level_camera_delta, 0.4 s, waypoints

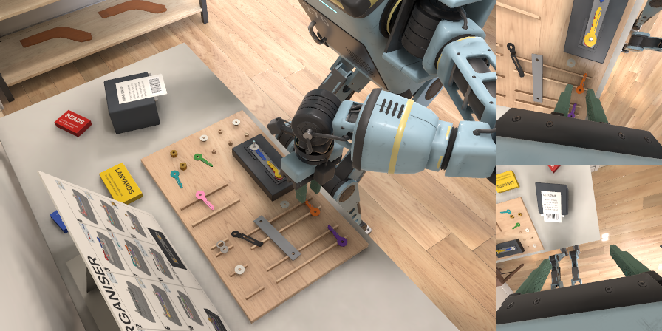R -233 521 1019, 0 100 0, -55 0 84, 110. L 97 783 565, 0 100 0, 80 0 60, 27. Base. Camera 860, -2 78 63, 100 3 0

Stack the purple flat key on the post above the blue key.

R500500500 L565520415500550499500 B500500500
